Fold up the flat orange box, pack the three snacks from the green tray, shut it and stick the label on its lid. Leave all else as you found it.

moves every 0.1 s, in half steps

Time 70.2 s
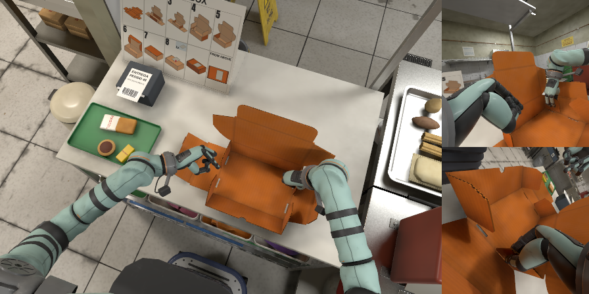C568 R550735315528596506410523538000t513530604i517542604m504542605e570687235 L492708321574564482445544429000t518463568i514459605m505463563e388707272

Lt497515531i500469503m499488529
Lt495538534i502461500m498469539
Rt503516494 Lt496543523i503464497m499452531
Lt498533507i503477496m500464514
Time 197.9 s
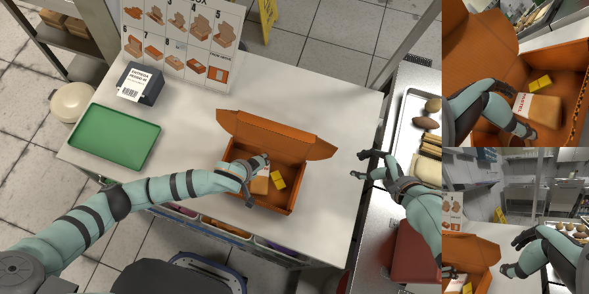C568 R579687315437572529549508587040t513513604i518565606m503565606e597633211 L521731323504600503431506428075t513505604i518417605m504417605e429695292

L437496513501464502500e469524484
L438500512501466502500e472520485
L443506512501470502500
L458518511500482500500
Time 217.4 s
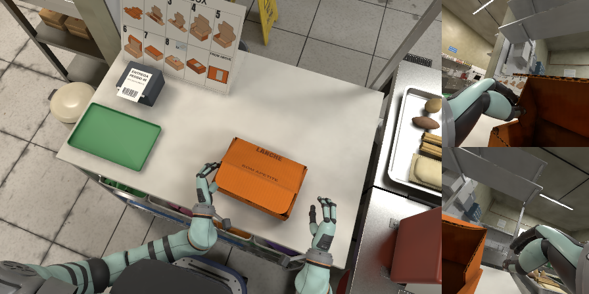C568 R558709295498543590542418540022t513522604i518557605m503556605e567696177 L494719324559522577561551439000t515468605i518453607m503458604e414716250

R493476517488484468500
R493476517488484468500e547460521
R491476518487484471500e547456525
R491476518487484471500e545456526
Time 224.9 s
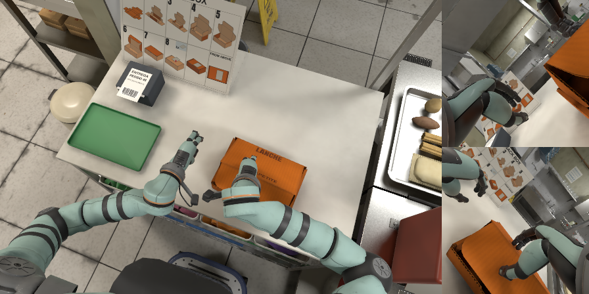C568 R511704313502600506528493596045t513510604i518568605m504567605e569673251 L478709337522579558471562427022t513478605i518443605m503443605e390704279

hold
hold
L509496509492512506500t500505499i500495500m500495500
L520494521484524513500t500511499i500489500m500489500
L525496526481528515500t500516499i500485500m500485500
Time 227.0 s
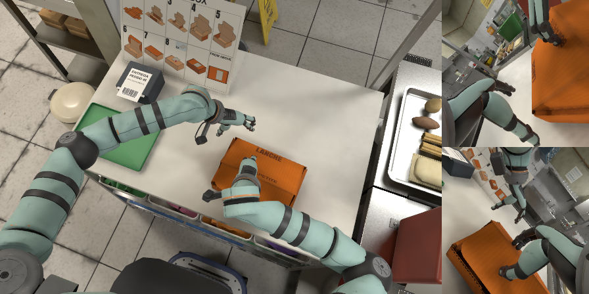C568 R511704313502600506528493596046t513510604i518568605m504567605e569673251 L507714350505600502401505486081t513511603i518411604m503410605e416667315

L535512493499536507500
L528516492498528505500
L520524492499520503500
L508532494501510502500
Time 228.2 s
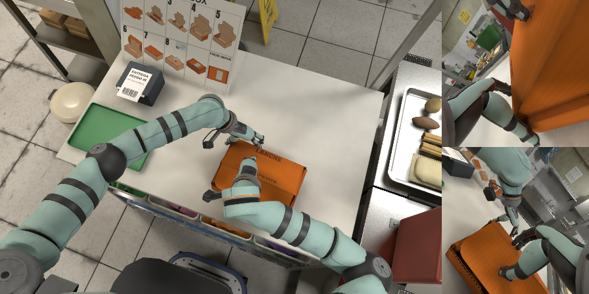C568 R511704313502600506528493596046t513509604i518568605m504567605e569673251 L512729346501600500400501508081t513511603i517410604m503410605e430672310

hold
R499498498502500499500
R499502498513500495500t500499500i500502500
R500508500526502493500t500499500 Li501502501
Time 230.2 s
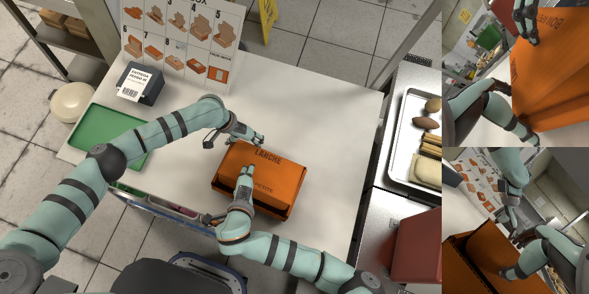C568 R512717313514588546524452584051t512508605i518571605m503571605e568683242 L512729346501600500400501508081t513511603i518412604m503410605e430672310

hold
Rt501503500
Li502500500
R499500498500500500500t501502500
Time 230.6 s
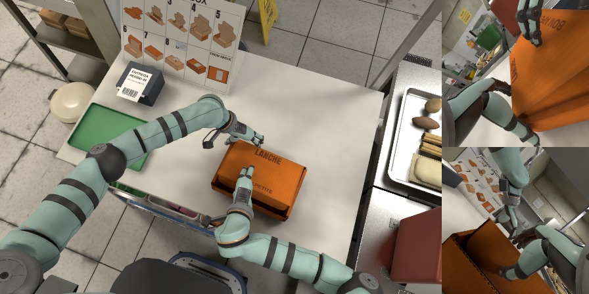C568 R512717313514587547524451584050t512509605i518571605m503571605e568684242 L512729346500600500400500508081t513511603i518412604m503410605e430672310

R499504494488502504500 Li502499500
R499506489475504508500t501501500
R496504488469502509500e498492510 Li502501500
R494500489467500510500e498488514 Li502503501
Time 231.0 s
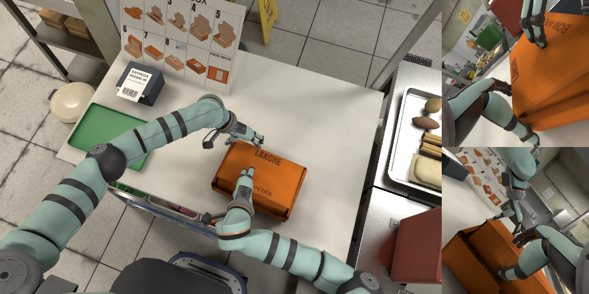C568 R511719311510595531528468591052t514508605i518573605m503573605e568684242 L512729346500600500400500508081t513511603i519412604m503410605e430672310

R494498489467500510500t500501500i500498500m501498501e498490514 Li501504501
R494500489466500509500t499499500e497490515 Li500502501
R494502488466500509500t499498500i500498500e494490514 Li498498500
R494504488467500510500m500496500e496490513
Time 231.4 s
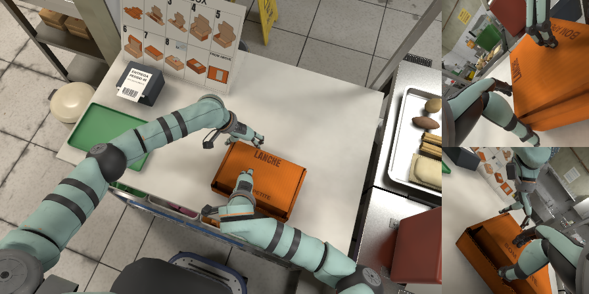C568 R510720308502600506529493595052t513508605i518571605m504574606e567682245 L512729346500600500400500508081t513511603i519412605m503410605e430672310

R492506489470500511500m500495500e496490513 Li499498499
R494508488473500509500
R494510489480500506500m500496500
R495510491488500504500i500501500
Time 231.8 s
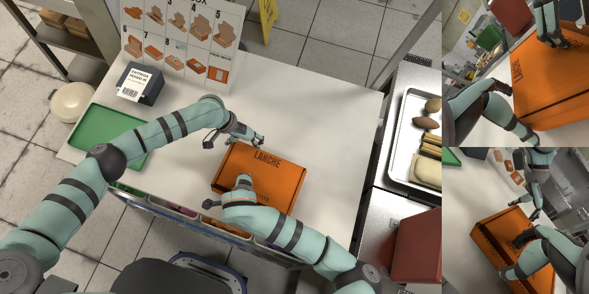C568 R509722305497599490529511595051t513507605i518571605m504571605e566681247 L512729346500600500400500509081t513511603i518414605m503410605e430672310

R497506495
Li500496499
Rm500501500
Ri500499500m500502500
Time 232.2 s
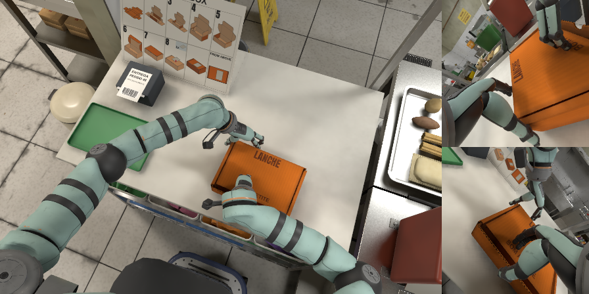C568 R508722305496599488529513595051t513507605i518572605m504569605e566681247 L512729346500600500400500509081t513511603i518412605m503410605e430672310

R499498498m500503500 L497496499
R499482498 L496488505
R499466498 L493476508
R502458499 L492460506
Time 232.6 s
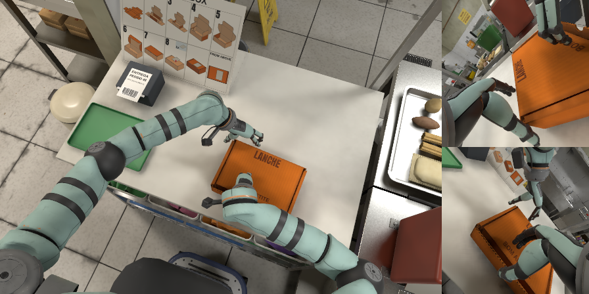C568 R509719305496599488529513595052t513507605i518571605m504572605e567679248 L511727347500600500400500509081t513511603i518412604m503410605e429671310

R506460499502496499500 L492444502
R522472502505484502500 L488438499
R539486505510474502500 L482444500501496497500
R550492505513470502500 L459460499506486490500
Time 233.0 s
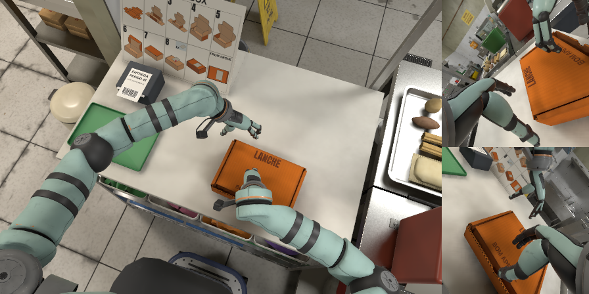C568 R515713306497600492515508598052t513507605i518571605m504572605e572676245 L508714348502600502400502506081t513511603i518412604m503410605e423667314

R550492505513468504500 L433478497510478484500
R548492506515468503500 L420488494510474481500
R548492506514468502500 L417490496512474480500
R548492506513468502500 L417490496512474480500
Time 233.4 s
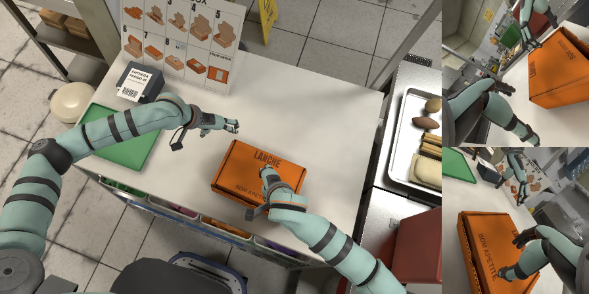C568 R526712308495600502490498600052t513507605i518571605m504572605e582673233 L491712348515598513402517487081t513511603i518412604m503410605e398670312

R551494507513470504500 L419488497512474480500
R550494505513470504500 L423490495510474481500
R551492507514468502500 L423490495510474481500
R550494505514468502500 L421490496512474480500
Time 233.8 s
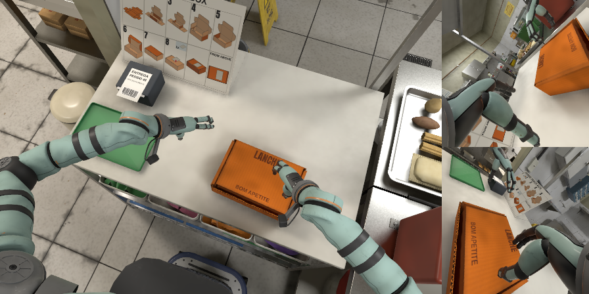C568 R537711310492599510467488594052t513507605i518571605m504572605e589667224 L475709348525593525410532471081t513511603i518412604m503410605e377675303

R550494505513468504500 L419490497512472480500
R551492507513468504500 L419492497512472480500
R551492507514468502500 L423494500512474480500
R551494507514470502500 L423498508512472480500
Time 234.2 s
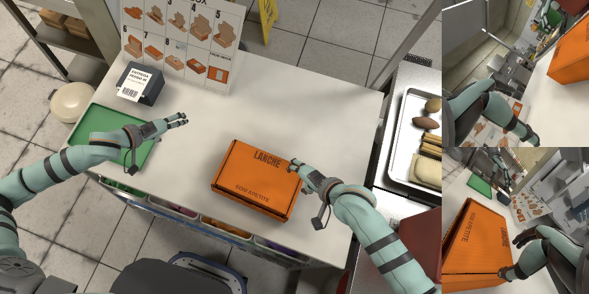C568 R548710312487598517446478582052t513507605i518571605m504572605e592661219 L458707348533586539424548457081t513511603i518412604m503410605e363681287

R548494509513472502500 L423506517512472480500
R527494504508480503500 L424512526515472481500
R509496500 L424516531515472481500
L422518532513472482500
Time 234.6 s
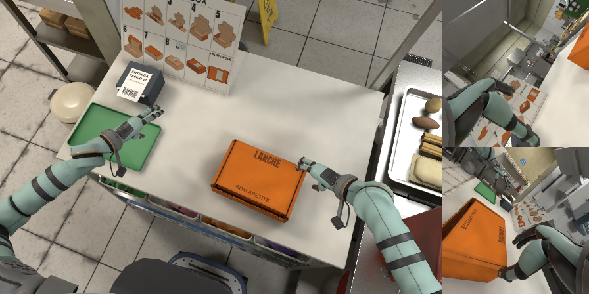C568 R554710314483596520438473574052t513507605i518571605m504572605e591663218 L444709354535578552439561450081t513511603i518412604m503410605e359690271

L422518532513470482500
L422518532512470480500
L422518532512470480500
L422518532513470482500
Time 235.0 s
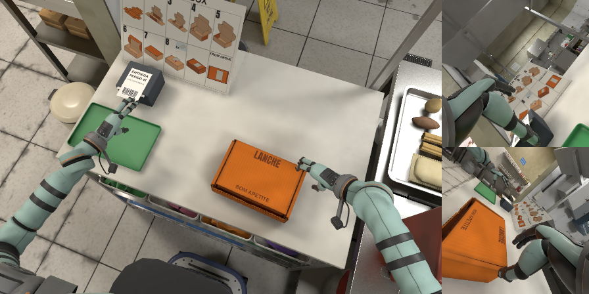C568 R553710314483596520438474574052t513507605i518571605m504572605e591663218 L425712362533566567463575445081t513511603i518412604m503410605e363699259

L425520533513472482500
L440526531512476485500
L458534531508480489500
L484542533503488494500
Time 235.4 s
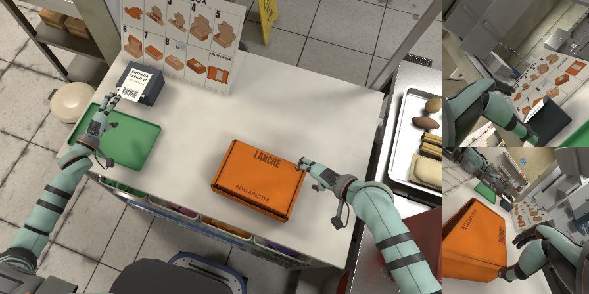C568 R553710314483596520438474574052t513507605i518571605m504572605e591663218 L414718370529558576479582446081t513511603i518412604m503410605e371705255

L503544532
L506528520
hold
R498496496
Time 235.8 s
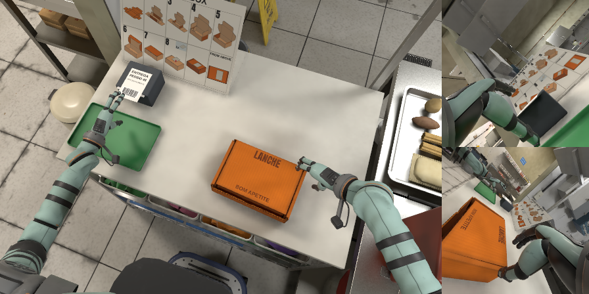C568 R553710314483596520438474574052t513507605i518571605m504572605e591663218 L415723374528557577480582446081t513511603i518412604m503410605e375706259

hold
hold
hold
R500498500
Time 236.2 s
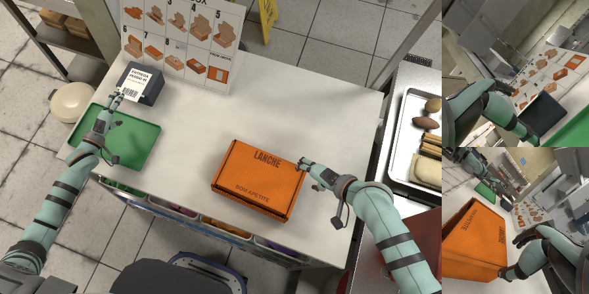C568 R553710313483596520438474574052t513507605i518571605m504572605e591663218 L415723374528557577480582446081t513511603i518412604m503410605e375707259

R500498500
hold
hold
L502500508t500497501i500503501m500503500
R501498497 L503502519t500492501i500509501m500509500
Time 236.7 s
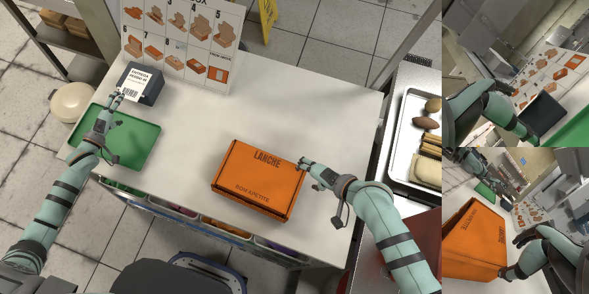C568 R553710314483596520438474574052t513507605i518571605m504572605e591663219 L415724374528557577480582446081t513511603i518412605m503411605e376706260

L503502523t500488501i500512500m500512500
L503502523t500488500i500510499m500512500
L504502521t500488500i500510499m500512500
L504502521t500488500i500512500m500512500
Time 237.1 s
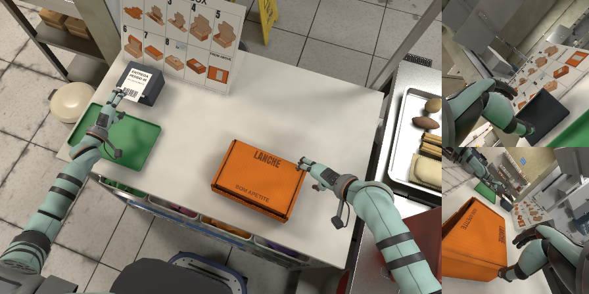C568 R554710314483596520438474574052t513507605i518571605m504572605e591663218 L416725380528557577480582446058t513496604i518426605m503425605e377706266

R499496498 L506500520t500486500i500513500m500512500
L507498517t500498500i500501500m501500500
L507498517t500495500i500503500m500501500
L506498515t500498500i500503500m500505500
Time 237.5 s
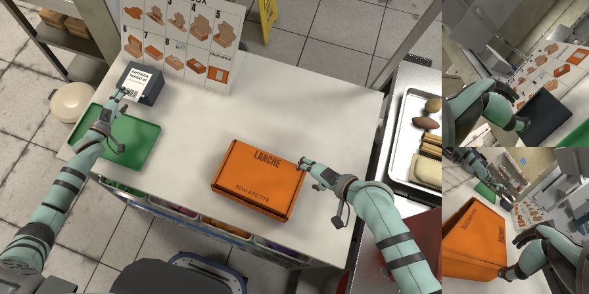C568 R554710314483596520438474574052t513507605i518571605m504572605e591663219 L417725384528557577480582446041t513487605i518435605m504432605e379705270

L503496510t500496500m500505500
Lt500496500m500505500
Li500502500m500501500
Lt500499500i500501500m500502500
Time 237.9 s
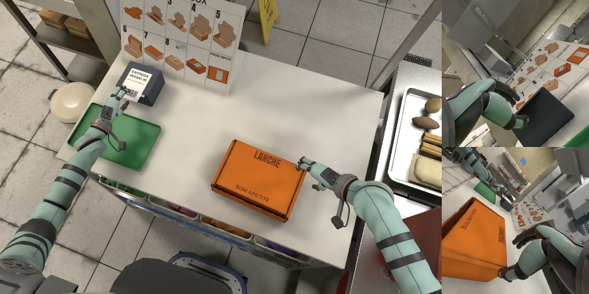C568 R554710314483596520438474574052t513507605i518571605m504572605e591663219 L418725386528557577480582446031t513482605i518440605m504438605e380704272

Lt500497500i500502500
Lt500498500m500502500
Lt500495500i500504500m500505500
Lt500495500i500504500m500505500
Lt500495500i500504500m500505500
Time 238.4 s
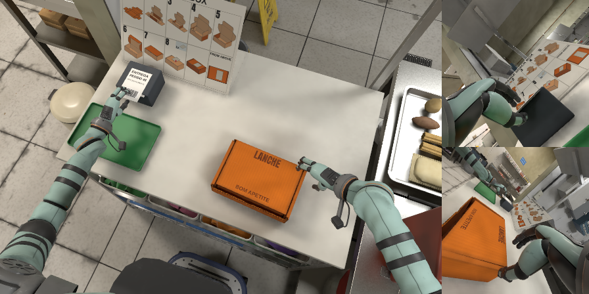C568 R554710314483596520438474574052t513507605i518571605m504572605e591663219 L418725386528557577480582446021t513477605i518444605m504444605e380704272

Lt500496500i500504500m500505500
Lt500496500i500504500m500505500
Lt500495500i500504500m500505500
Lt499495500i500504500m500505500
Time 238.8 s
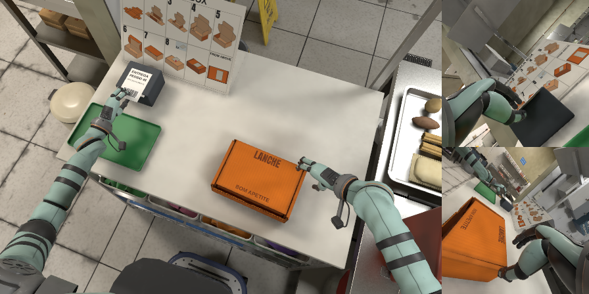C568 R554710314483596520438474574052t513507605i518571605m504572605e591663219 L418725386528557577480582446012t513473605i518448605m504449605e380704272

Lt499495500i500504500m500505500
Lt500495500i500504500m500505500
Lt500495500i500505500m500505500
Lt500494500i500505500m500501500
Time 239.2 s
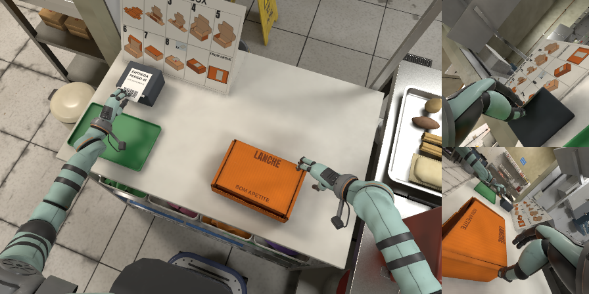C568 R554710314483596520438474574052t513507605i518571605m504572605e591663219 L418725386528557577480582446004t512469605i518453605m504453606e380704272

Lt500498499i500505500
Lt501494498i500502499m500504498
Lt501489496i500505497m500506497
Lt502484494i499507496m500507497
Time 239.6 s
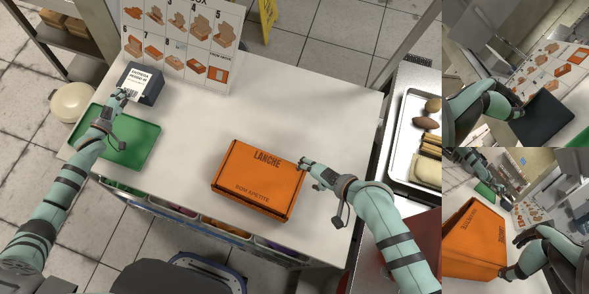C568 R554710314483596520438474574052t513507605i518571605m504572605e591663219 L418725386528557577480582446001t512468605i518455605m503454606e380704272

Lt502484494
L499500498500500500500
Lt502487495i500507497m501508496
Li500508497
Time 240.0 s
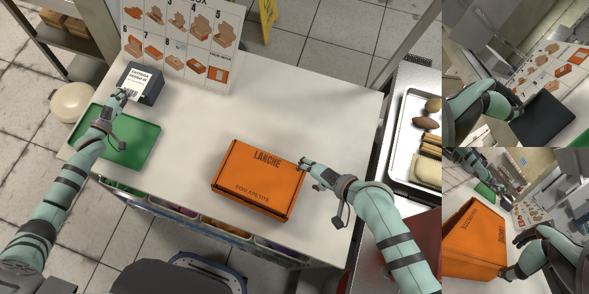C568 R554710314483596520438474574052t513507605i518571605m504572605e591663219 L418725386528557577480582447000t513466604i517455605m503453606e380704272

hold
Le496496505
Le489490508
Le483488511
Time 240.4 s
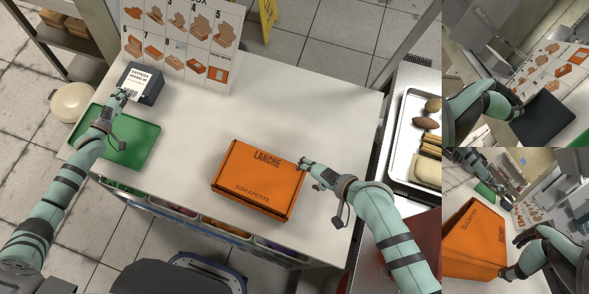C568 R554710314483596520438474574052t513507605i518571605m504572605e591663219 L418725386528557577480582447000t513466604i518455605m504454606e379703272

Le481486512
Le480484513
Le479480516
Le476476519
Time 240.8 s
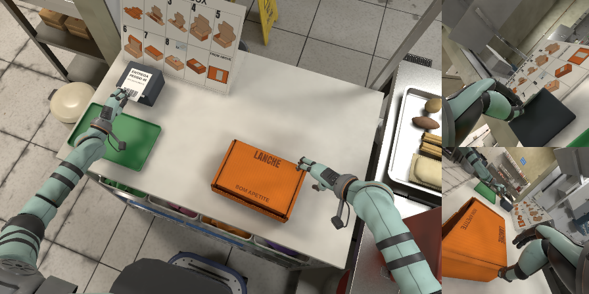C568 R554710314483596520438474574052t513507605i518571605m504572605e591663219 L418725386528557577480583447000t513466604i518455605m504454606e374700275

Le474470523
L502502499e472464528
Le472458533
Le476454537
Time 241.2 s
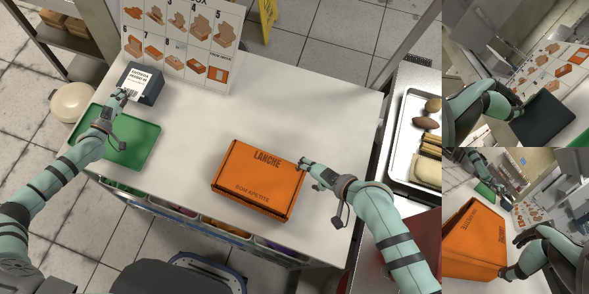C568 R554710314483596520438474574052t513507605i518571605m504572605e591663219 L418725386528556578481583447000t513466604i518455605m504454606e368692280

Le480448540
Le485446544
Le492446545
R499498498t500502500i500498500m500498500 Le498448544
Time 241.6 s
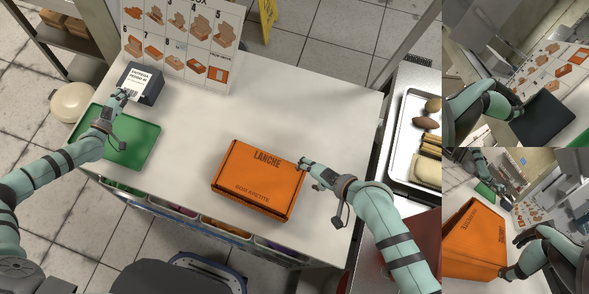C568 R554710314483596520438474574052t513507605i518571605m504572605e591663219 L418725386528556578481583447000t513466604i518456605m504454606e365681289

R494504501502492499500t500505500i500495500m500495500 L501492497e495458530
R487514505502480499500i500495500m500495500 L500482496
R488510504501484502500t500505500i500495500m500495500 L500474496
Rt500504500i500495500m500495500 L498470492
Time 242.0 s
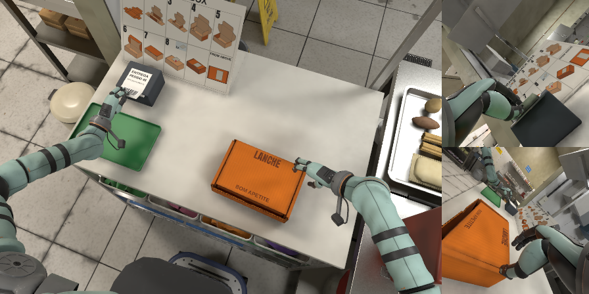C568 R552712315481596519431473567041t513513605i518565605m504566606e590666221 L418722386528557577480582446000t513465604i518456605m504455605e363675292

R499498494500498500500t500504500i500495500m500495500 L497462490
R499496494t500504500i500495500m500495500 L497454490
Rt500504500i500495500m500494500 L498444492
R500498500t500504500i500495500m500494500 L498436492
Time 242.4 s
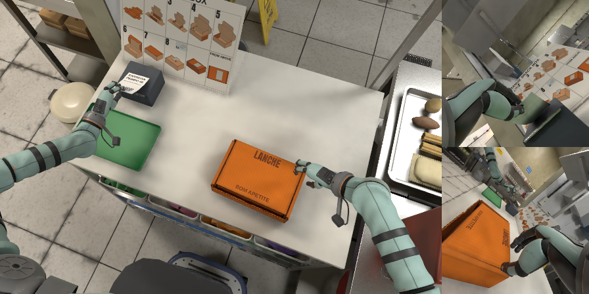C568 R551712314481596519431473567030t513517605i518559605m504559606e590667221 L417711384528557577480582446000t513464604i518456605m504456605e358669291

Rt500504500i500495500m500494500 L506436490
Rt500505500i500495500m500494500 L518442482
Rt500505500i500495500m500494500 L545460465
Rt500505500i500495500m500494500 L573478450
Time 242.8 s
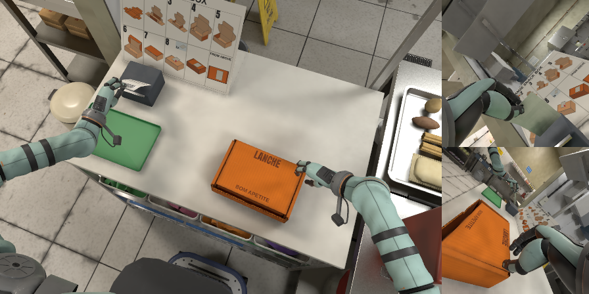C568 R551712315481596519431473567018t513522605i518553605m504552606e590667221 L424701379528557577480582446000t513464604i518456605m504456605e355663291

Rt500505500i500495500m500494500 L586488444e521518514
Rt499505500i500495500m500494500 L588490445500502500500
Rt499505500i500495500m500494500 L590492444
Rt500505500i500495500m500494500 L589492442t501490496i499508496m500504498
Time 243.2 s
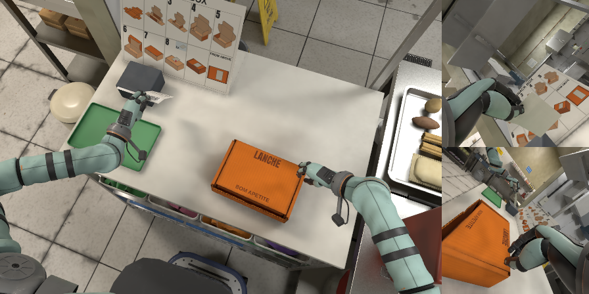C568 R552712315481596519431473567005t513528605i518547606m504545606e590667221 L444700367529557577480582446000t513464604i518456605m504456605e360668294

Rt500506500i500494500 L587492441500502500500
Rt500506500 L588492443
Rt500506499 L588490443502502499500
Rt500503499i500497499m500499499 L588490443
